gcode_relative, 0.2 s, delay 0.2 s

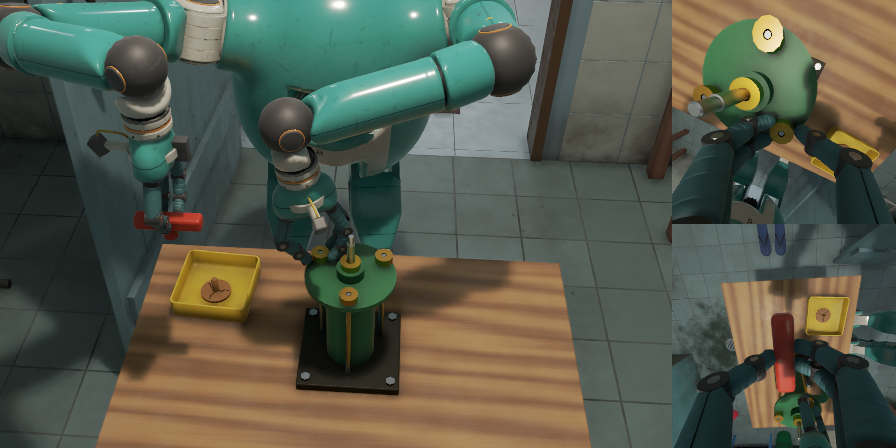R 505 -238 302, 0 1 -100, -99 10 0, 15, tips 0 -16 144, 12 16 145, -12 16 145. L 473 -35 200, -3 15 -99, 25 -96 -16, 22, tips 0 20 146, 12 -17 147, -12 -21 147. Base. Camera 1347 -26 1049, -74 1 -67, 3 100 -1

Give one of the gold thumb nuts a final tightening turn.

T1 G91 G1 X0.0 Y0.0 Z0.0 A0.0 B0.0 C0.0 S0.6
T2 G91 G1 X0.0 Y0.0 Z0.0 A0.0 B0.0 C-7.9 S0.0
T2 M100 (thumb) 0.0 -16.7 -13.7
T2 M100 (index) 0.0 14.2 -8.9
T2 M100 (middle) 0.0 14.0 -8.4
